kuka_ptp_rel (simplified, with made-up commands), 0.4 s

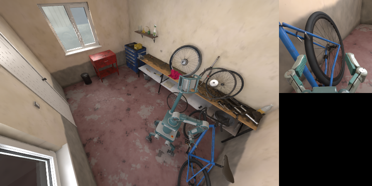R joints -6 76 116 -112 86 23, 428 -140 674, 44 -89 -14, -89 -41 -19, 70. Base. Camera -89 -873 2279, -35 58 -74, 85 53 0

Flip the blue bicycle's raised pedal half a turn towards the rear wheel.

PTP_REL {A1 0.12, A2 0.01, A3 -0.03, A4 -0.12, A5 -0.03, A6 -0.02}
SET_base({forward -55.1, left -82.3, turn_left 6.94})
